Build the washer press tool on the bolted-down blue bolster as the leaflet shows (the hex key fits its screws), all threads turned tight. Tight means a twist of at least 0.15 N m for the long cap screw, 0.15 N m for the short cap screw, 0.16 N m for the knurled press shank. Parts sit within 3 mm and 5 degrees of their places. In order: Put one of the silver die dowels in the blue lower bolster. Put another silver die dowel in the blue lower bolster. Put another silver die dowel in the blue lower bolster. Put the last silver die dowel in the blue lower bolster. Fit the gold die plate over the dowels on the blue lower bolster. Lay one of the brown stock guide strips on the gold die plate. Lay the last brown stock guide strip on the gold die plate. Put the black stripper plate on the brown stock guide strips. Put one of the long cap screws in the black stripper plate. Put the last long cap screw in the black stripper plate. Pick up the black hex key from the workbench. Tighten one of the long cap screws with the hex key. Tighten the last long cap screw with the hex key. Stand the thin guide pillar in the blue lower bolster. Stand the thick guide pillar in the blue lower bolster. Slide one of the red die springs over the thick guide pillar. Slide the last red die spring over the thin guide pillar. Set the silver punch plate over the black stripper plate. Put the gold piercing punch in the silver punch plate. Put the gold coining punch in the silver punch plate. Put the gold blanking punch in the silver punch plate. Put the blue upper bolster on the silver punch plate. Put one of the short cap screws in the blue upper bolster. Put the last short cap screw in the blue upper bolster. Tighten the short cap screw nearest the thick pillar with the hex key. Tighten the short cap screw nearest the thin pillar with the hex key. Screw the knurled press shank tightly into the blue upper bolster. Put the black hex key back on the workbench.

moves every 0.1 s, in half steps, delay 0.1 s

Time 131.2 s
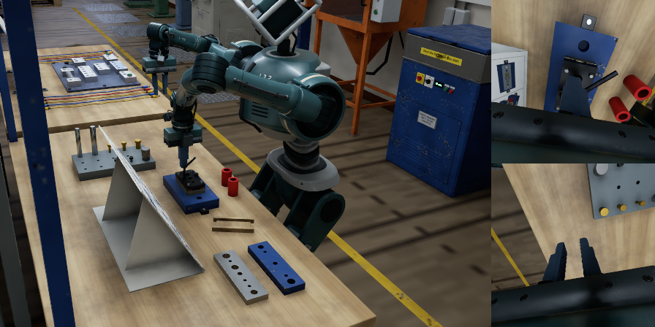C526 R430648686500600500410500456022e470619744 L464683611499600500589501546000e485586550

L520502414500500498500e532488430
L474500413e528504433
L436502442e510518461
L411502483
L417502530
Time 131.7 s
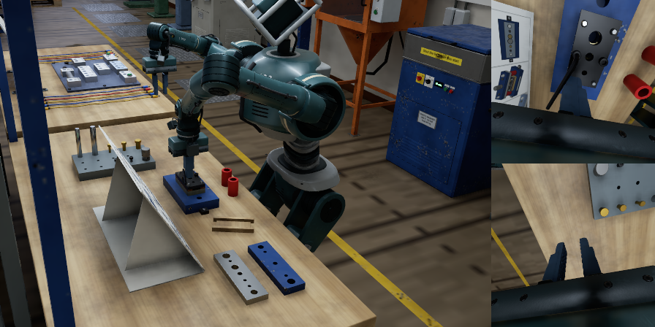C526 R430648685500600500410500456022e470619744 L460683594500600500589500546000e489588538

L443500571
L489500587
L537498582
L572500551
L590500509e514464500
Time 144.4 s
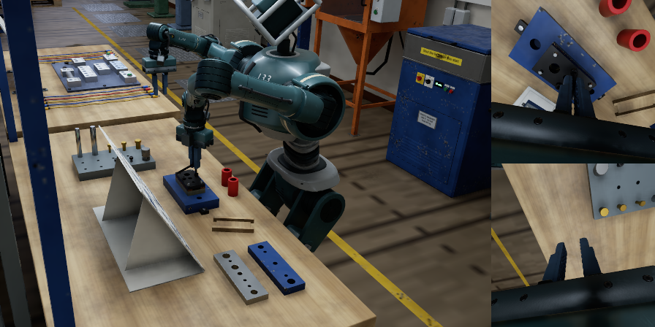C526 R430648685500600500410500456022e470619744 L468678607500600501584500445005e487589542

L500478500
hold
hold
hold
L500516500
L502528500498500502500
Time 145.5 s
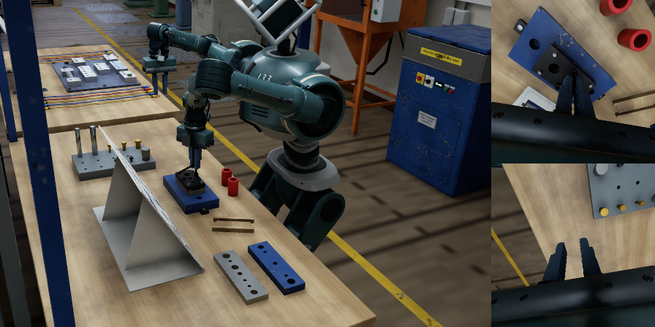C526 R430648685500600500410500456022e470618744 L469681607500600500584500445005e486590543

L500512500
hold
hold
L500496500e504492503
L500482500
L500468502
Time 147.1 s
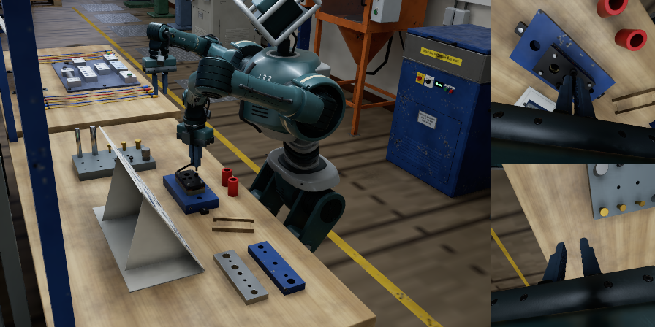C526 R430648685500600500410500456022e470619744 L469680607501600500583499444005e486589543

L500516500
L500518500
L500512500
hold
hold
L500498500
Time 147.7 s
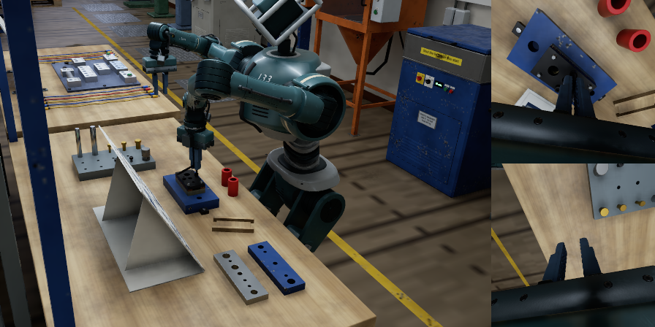C526 R430648685500600500410500456022e470619744 L469681607501600500583499444005e486590543

L500482500
L498468500
L500466500
L500478500
hold
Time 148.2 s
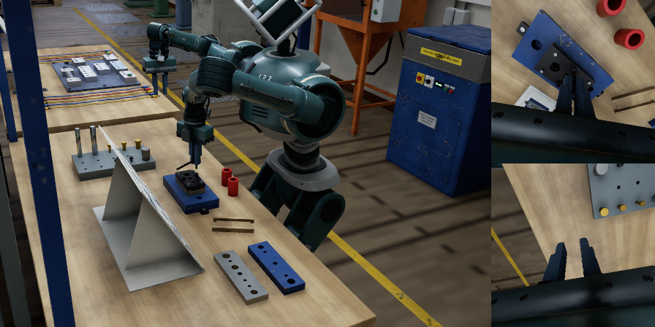C526 R430648685500600500410500456022e470619744 L469676607500600500583500444005e488588542

hold
hold
L500516498
L498530498502500502500e493508503
L498528498
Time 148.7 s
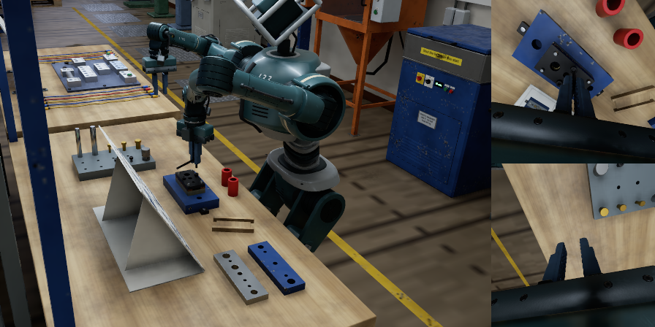C526 R430648685500600500410500456022e470619744 L469679607500600500583500444005e487589542

L498518500
L500516500
L500516500
L500512500
hold
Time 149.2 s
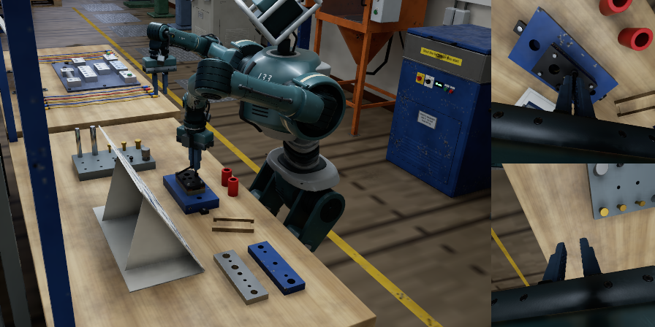C526 R430648685500600500410500456022e470618744 L468681607499600501583501444005e486590542

hold
L500496500
L500482500
L500468500
L502466500
L500478498
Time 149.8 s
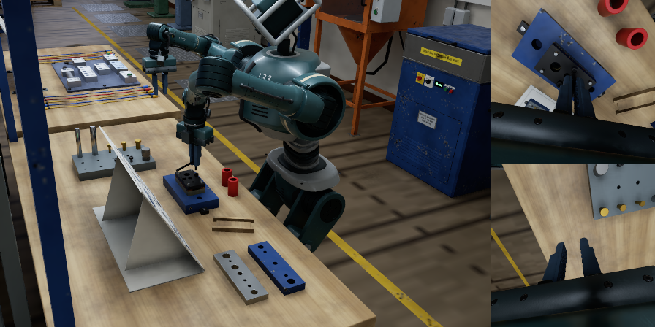C526 R430648685500600500410500456022e470619744 L469676607499600501583501444005e488587541

L500492500
hold
hold
L500508500500508500500
L500518500498516500500
L500522502498518498500
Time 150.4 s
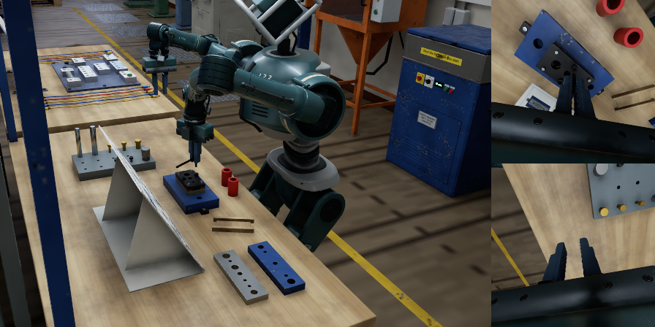C526 R430648685500600500410500456022e470618744 L469676607500600500581501441005e487588541

L500520502500514498500
L500514500500508500500
L500512500
L500514500
L500518500
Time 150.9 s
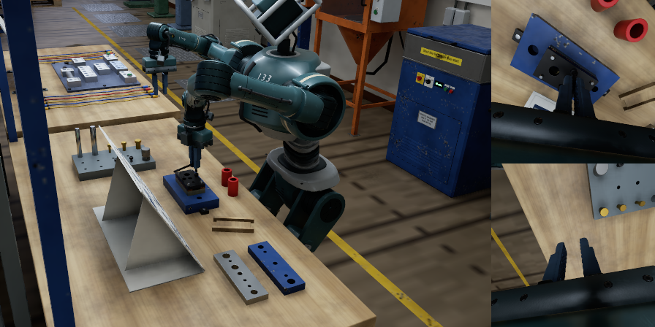C526 R430648685500600500410500456022e470618744 L469681607500600500575500434005e486591542

L500514500
hold
hold
L500504500500500500514
hold
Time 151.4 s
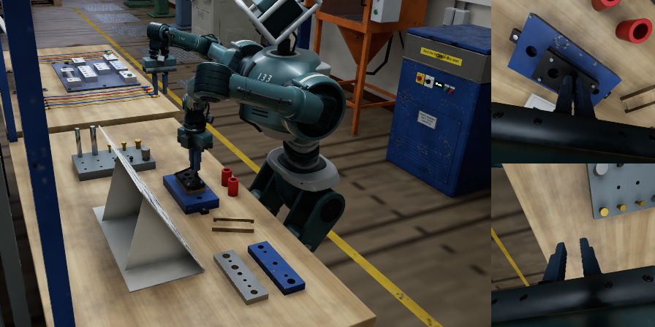C526 R430648685500600500410500456022e470618744 L469683607500600500575499434009e485592543

L500502500
hold
L505498507
L516498516
L527496524e497488522
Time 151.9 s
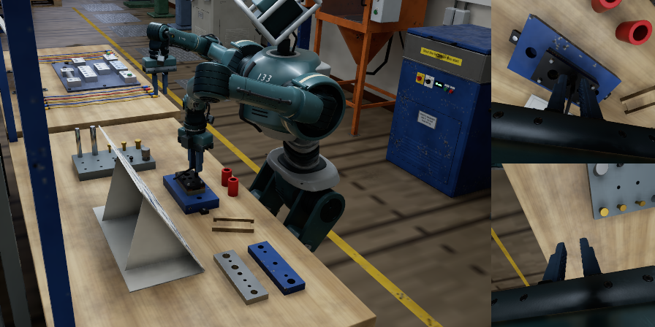C526 R430648685500600500410500456022e470618744 L470683608500600500575500434019e485592544

L533498525e497486522
L537500507500500500481
L540500475
L520500446
L480500428
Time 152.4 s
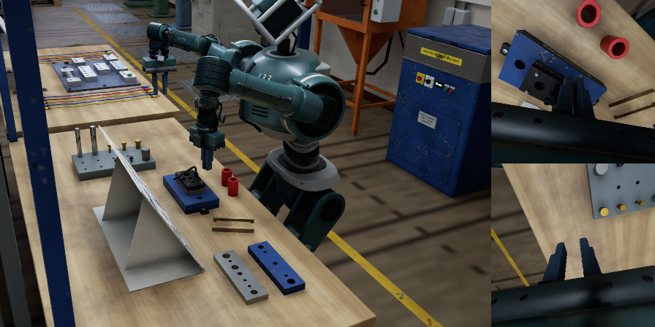C526 R430648685500600500410500456022e470619744 L478683606500600500575500434000e487589542

L440500443
L414502478
L416502522
L438500564e465516564
L480500584e467506578
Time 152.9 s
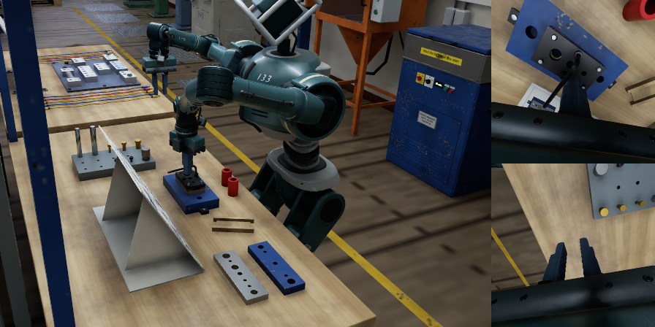C526 R430648685500600500410500456022e470619744 L461683604501600500575499434000e485593542

L528500587
L566500558
L587498516
L581500469
L556500431502500500500
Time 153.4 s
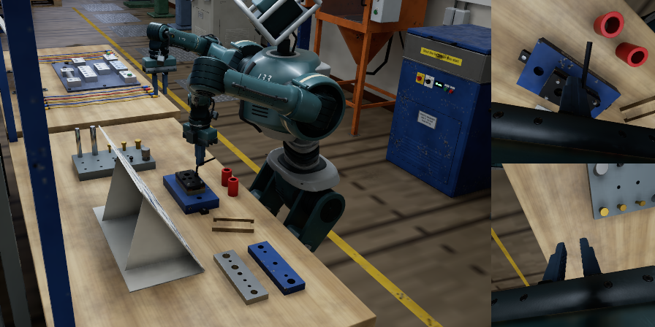C526 R430648686500600500410500456022e470619744 L476683614500600499575500434000e484590549

L512500415e535486426
L465502418e532498434
L431502448
L413502489
L422500535
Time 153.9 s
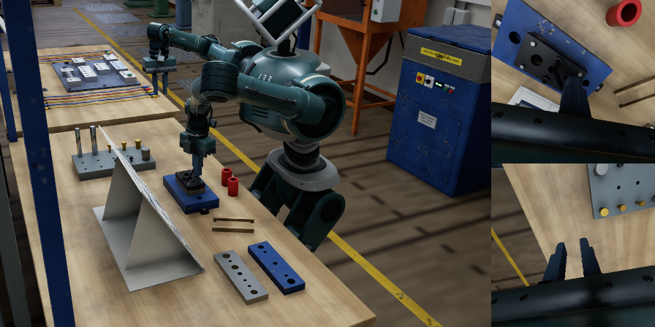C526 R430648685500600500410500456022e470619744 L466683599500600500575500434000e489591537

L451500574
L493500588
L539500578
L574500547e497478538
L589500503
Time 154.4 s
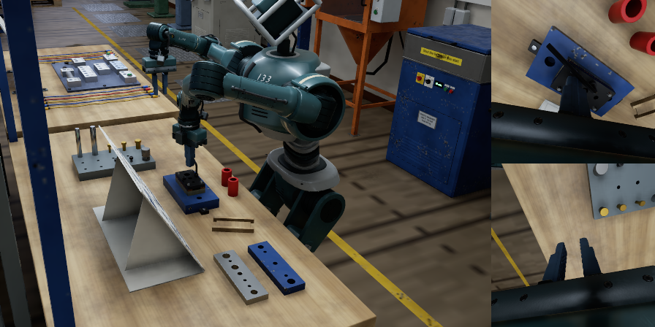C526 R430648686500600500410500456022e470619744 L468683617500600500575500434000e482592552

L575500456
L546500422
L500500413
L454502425
L423502461
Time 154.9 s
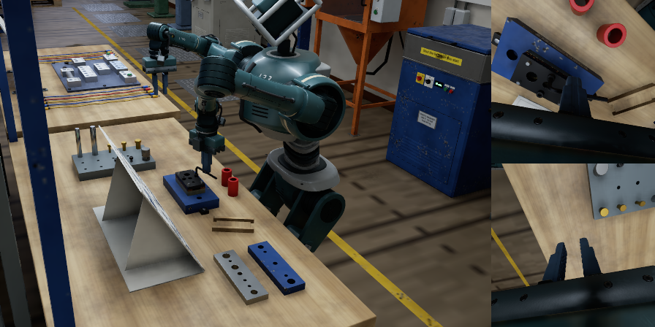C526 R430648685500600500410500456022e470619744 L474683600500600501575501434000e489589537

L411502503e481522519
L426500548e468514554
L460500581
L508500588
L552500572
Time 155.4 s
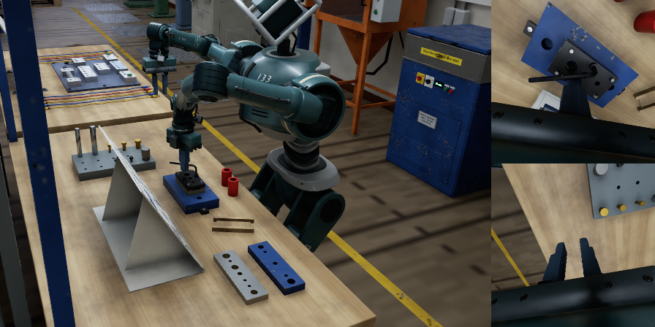C526 R430648686500600500410500456022e470619744 L461683612501600500575499434000e483593549

L580500534
L591500489
L569500445
L532500416
L486500415e533492428
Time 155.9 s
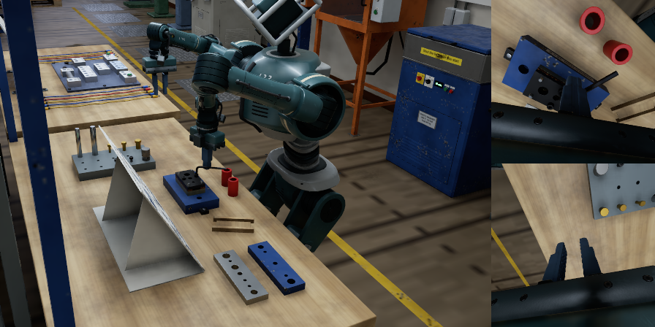C526 R430648685500600500410500456022e470619744 L478683607500600500575501434000e487588544

L443502433e522506449
L417502472e500516484
L413502518
L435500559
L476500585
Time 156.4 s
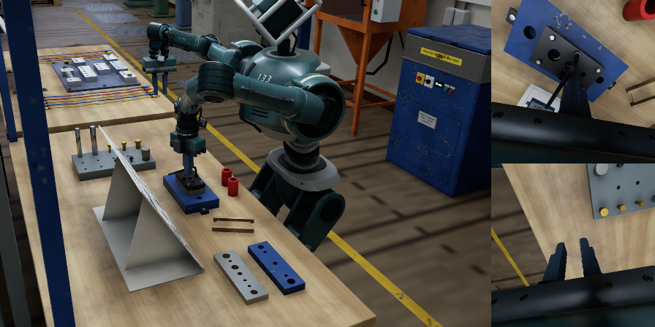C526 R430648685500600500410500456022e470619744 L461684604500600500575500434000e485592543

L522500584
L564500564
L584498520
L587500474e519466482
L558500436
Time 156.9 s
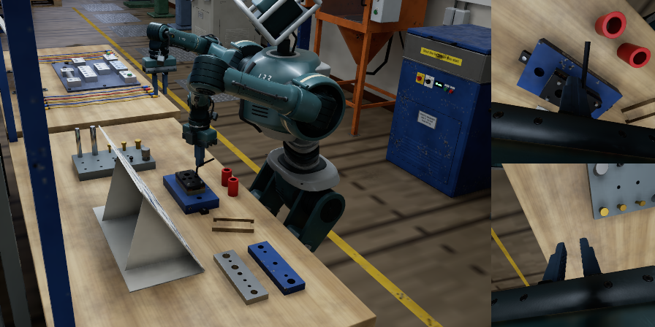C526 R430648686500600500410500456022e470619744 L475684614500600500575500434000e484588551

L518500414
L472500417
L432502442
L421502476
L433502504
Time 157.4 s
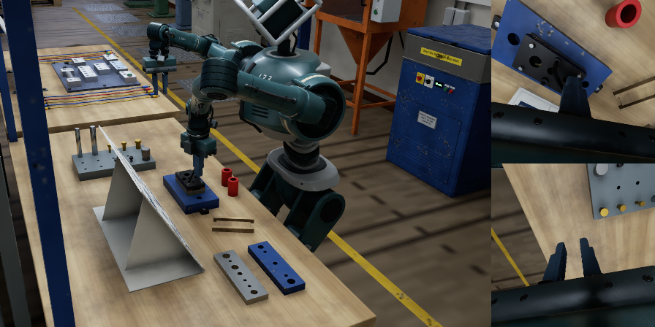C526 R430648685500600500410500456022e470619744 L467684598500600500575500434000e489589537

L457500516
hold
hold
hold
hold
L503494494
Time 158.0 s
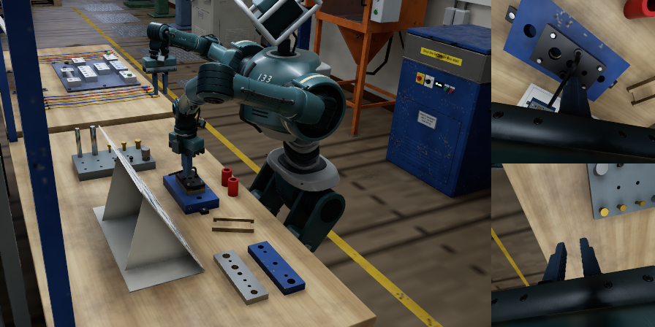C526 R430648685500600500410500456022e470619744 L463684600501600500575499434000e487591539

L512488488
L514476490e516474490
L510466499500504500526
L512474518503518496500
L514490532505530495500
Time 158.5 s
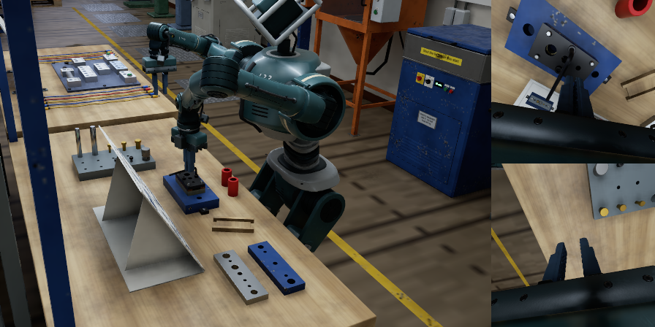C526 R430648685500600500410500456022e470619744 L466678600501600501571500430012e490587537

L514500540505536495500
L513504538505534495500
L507502523503522496500
L503502508
hold
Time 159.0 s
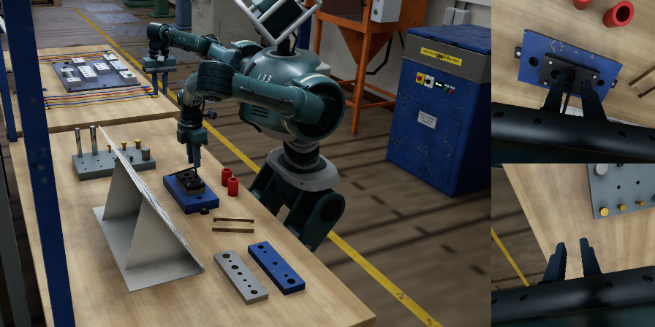C526 R430648685500600500410500456022e470619744 L468678607505600503554500416026e487590541

L500500500
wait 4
L500512500500502500500
L500522500
L500526500
L500524500
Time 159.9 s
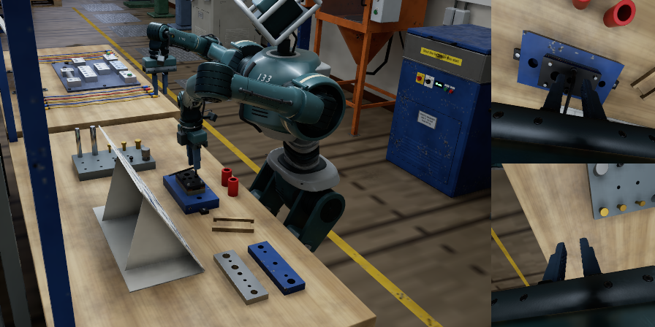C526 R430648685500600500410500456022e470619744 L468681607505600503553500415026e486592541

L500516500
hold
hold
L502500500500500500474
hold
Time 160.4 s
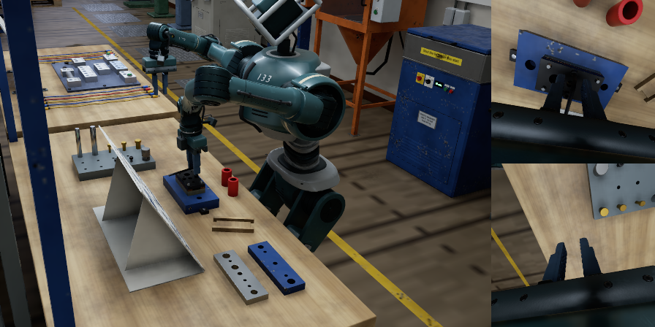C526 R430648685500600500410500456022e470619744 L468684607505600503553500415026e485594541

hold
hold
hold
hold
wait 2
L498500500500530500500
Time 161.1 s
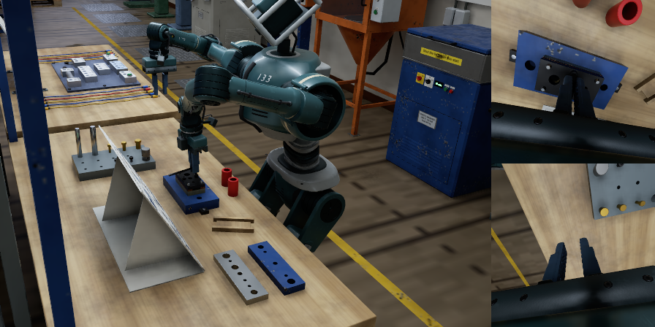C526 R430648685500600500410500456022e470619744 L468684607505600503553500415005e485594541

L498500502502556500500
L498500502500562500500e495508503
L498500502500552500500
L498500502500532500500
hold
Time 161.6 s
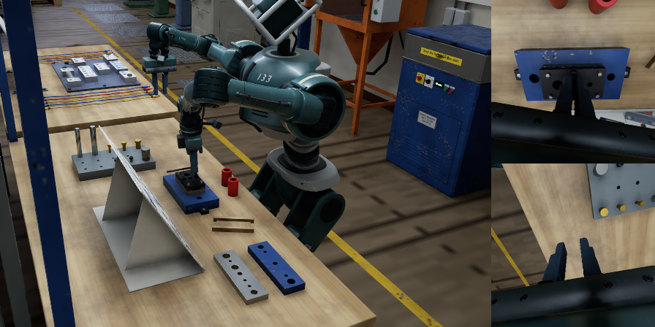C526 R430648685500600500410500456022e470619744 L468684607506600501516500401006e485596542

hold
hold
L498500500500490500500
L498500500500478498500
L498496498498478500500
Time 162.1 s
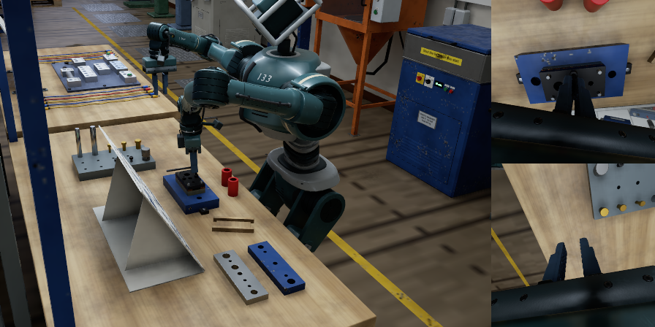C526 R430648685500600500410500456022e470619744 L468684607506600502519501402006e485596541

L498494498498486500500
L498490500500490500500
L498490500500492500500
hold
L502498500
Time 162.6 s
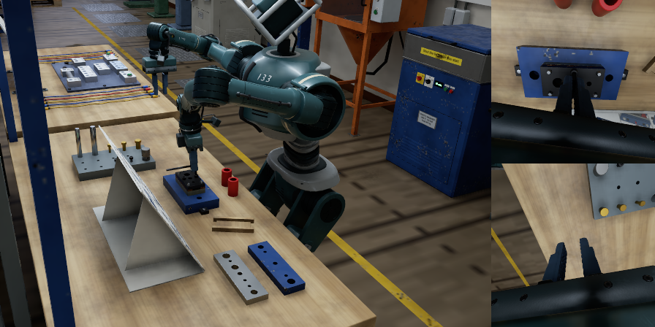C526 R430648685500600500410500456022e470619744 L468682607506600502529500404005e485594541

hold
hold
R477504491500510500518 L503482492500496500500
R453510479500522500500 L509466479500490500500
R422514465500534500500 L525460449500478500500e541458453
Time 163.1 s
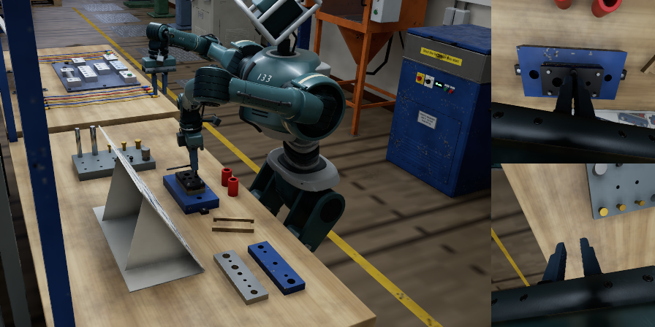C526 R427649684500600500408500460032e467616742 L468680606506600502531500405005e487592539

R399518455500544500500 L542462419498464500500e561454430
R386520449500550502500 L553464397496454501500e581458413
R382522447500552502500e423456432 L556466389496450499500e596466407
R380522446500554502500 L559468385496448499500e612472409
R378520446500554502500 L559468383496448499500e626480413
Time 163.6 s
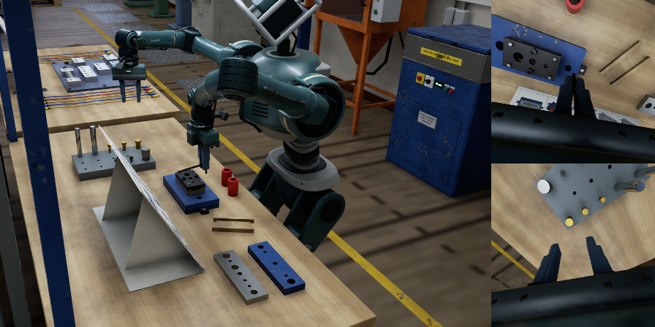C526 R400654672501600500400501501040e447606726 L480670583504600502563499422005e509582517

R378524446500554502500 L561468384496448499500e641494419
R380522446500554502500 L559466383496448499500e652508429
R388524450500550502500 L559468387496450499500e656530438
R399524455499544504500 L556468391498450500500e655564446
R426530467499532504500 L556470389498450500500e656596458
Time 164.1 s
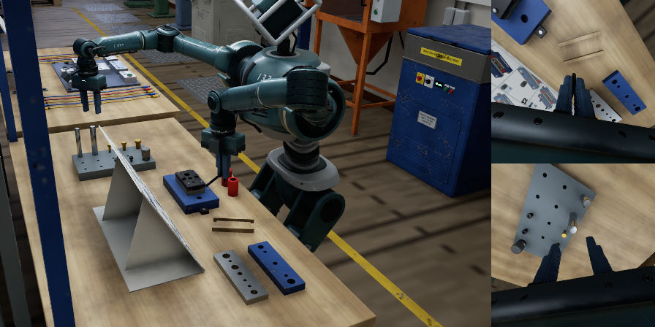C526 R370661659501600500411501546040e430604698 L495661553502600501591499458005e549588499

R456534480500518502500 L559468383496448499500
R483524493500508502500 L560468381496448499500
L559466383496448499500
L557468385496450499500
L554470391496452499500
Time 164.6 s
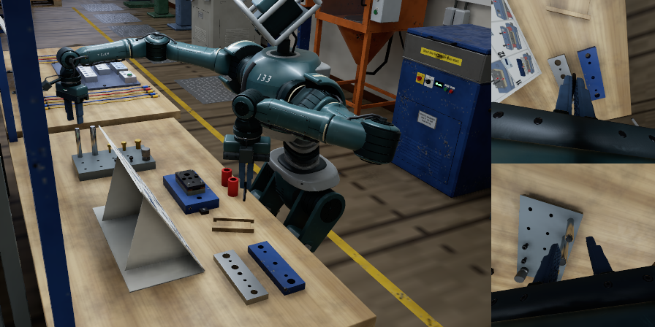C526 R362666655500600500417500556040e428607691 L510652523500600501600500504005e582614499

L545478413498462498500
L531484440498472498500
L517490466
hold
hold
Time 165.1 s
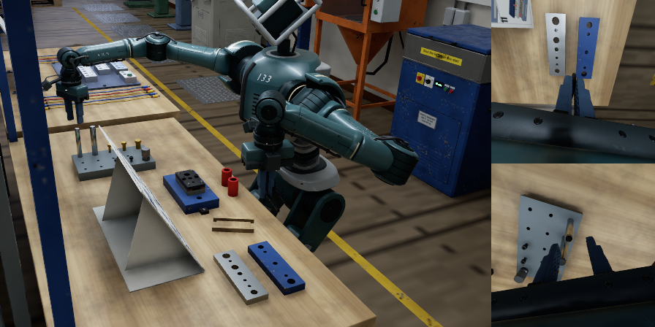C526 R362666655500600500417500556040e428607691 L519648506500600500596500529005e589622502

L500500500500498500500
hold
L500500500500500500500
R500502498
R503516494
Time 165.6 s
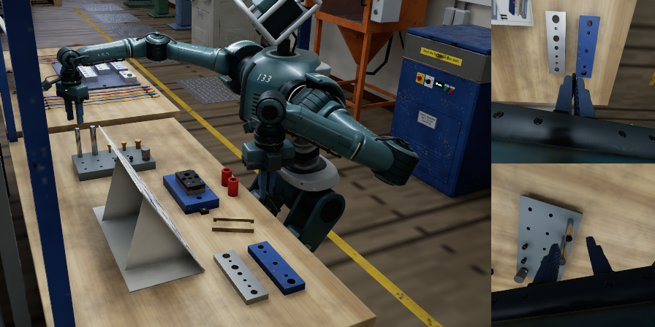C526 R362666655500600500417500556040e428607691 L519648506500600500596500529005e589622502

R506532489502500500500
R505542491
R501544496
R500544502
R498538500
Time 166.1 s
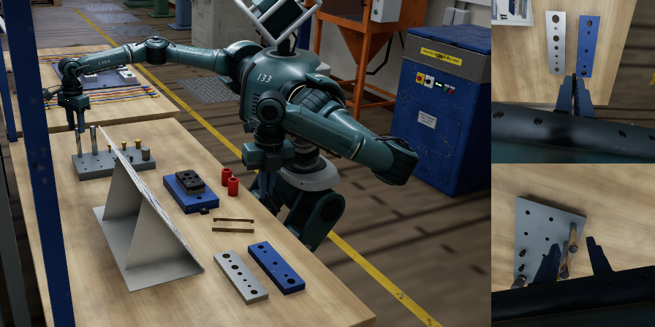C526 R363676653500600501417499556040e427611691 L519648506500600500596500529005e589622502

R500524500
hold
hold
R500500500500500500460
hold
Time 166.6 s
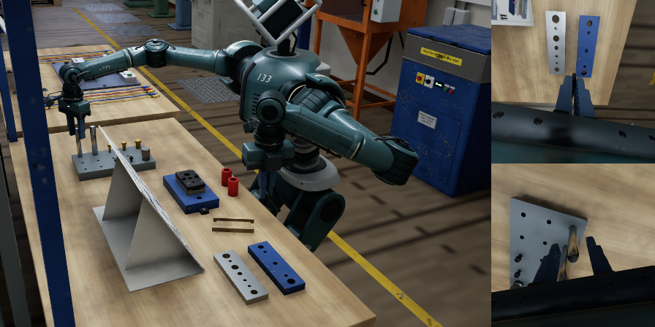C526 R363680653499600501417499556037e427612691 L519648506500600500596500529005e589621502

hold
hold
hold
hold
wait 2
R500478500
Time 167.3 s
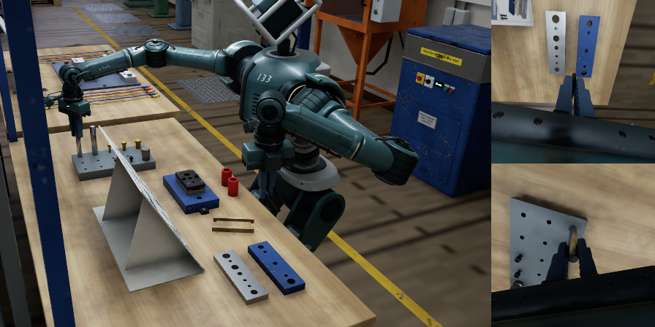C526 R363680653500600501417499556016e427612691 L519648506500600500596500529005e589621502

R502456500
R509434495
R524428485
R555438466
R588456448
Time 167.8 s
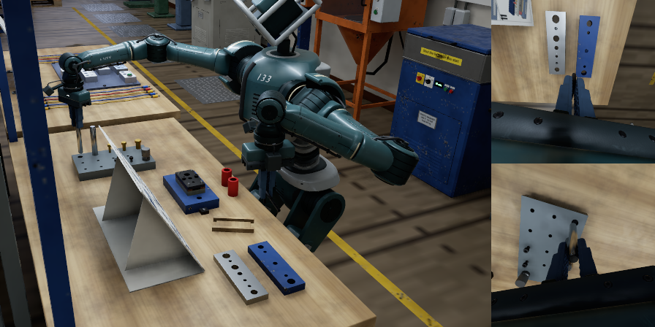C526 R366666651499600500417499556016e429605695 L519648506500600500596500529005e589621502

R608474437500498498500
R613482433
R613488431e507482509
R613490431e504478499
R615490430e500478486
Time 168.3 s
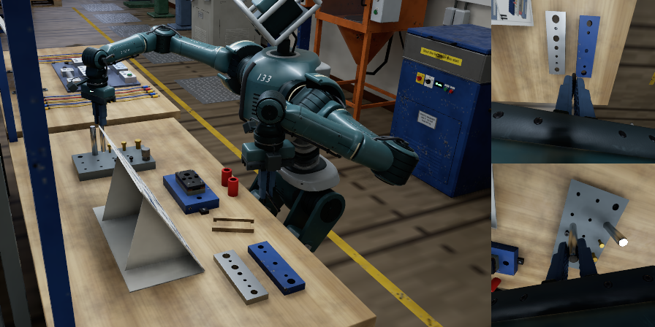C526 R394660635500600500417500556016e432600700 L519648506500600500596500529005e589621502

R615490432
R615490430
R615490430
R615488430
R613488431500498500500e495470437
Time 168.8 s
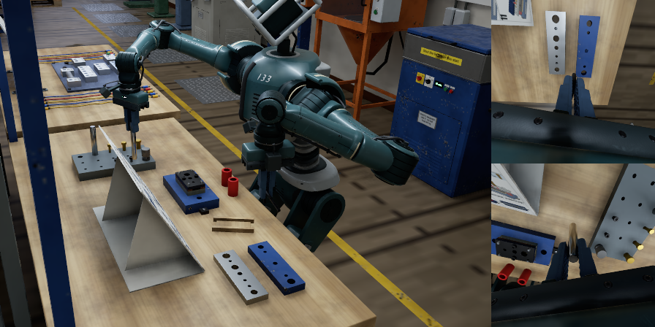C526 R424658617500600500417500556016e430595690 L519648506500600500596500529005e589621502

R613488431e497470423
R615490432e500474415
R613490431e507472406
R611492431
R609502433
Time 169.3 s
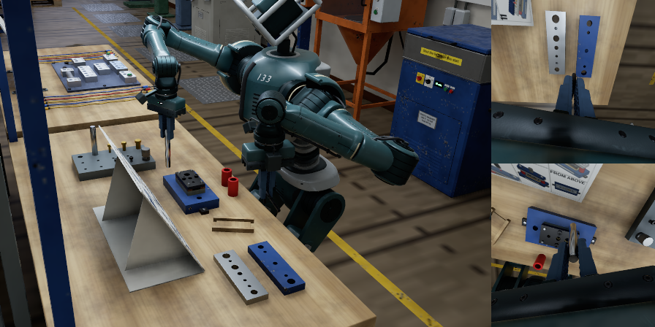C526 R454655599500600500416500555016e431587667 L519648506500600500596500529005e589621502

R597518441
R564544461
R531564480
R509566493
R502554498498500500500
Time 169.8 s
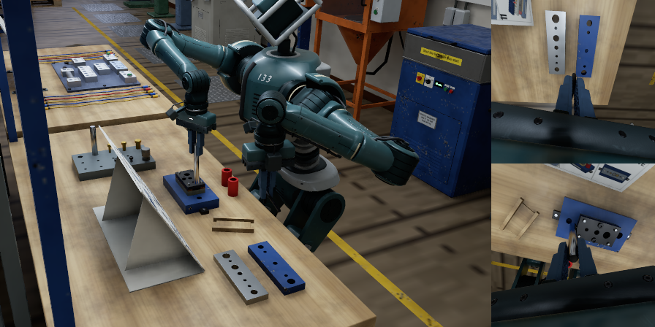C526 R473665588501600500416500555016e434591650 L519648506500600500596500529005e589621502

R500532500
hold
hold
hold
R507502497500498500500
R511506494
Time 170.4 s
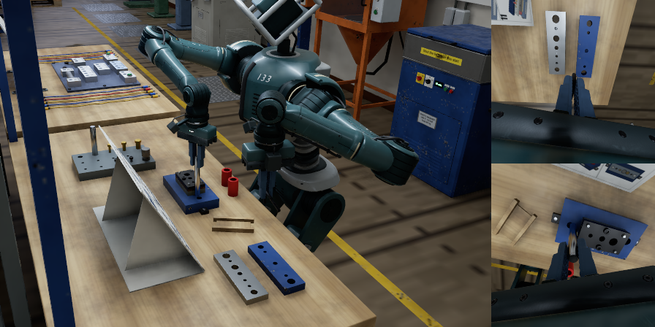C526 R473671588501600500416501555016e433593649 L519648506500600500596500529005e589621502

R509508493
R505508497
R500510500
R500512500
R500510500
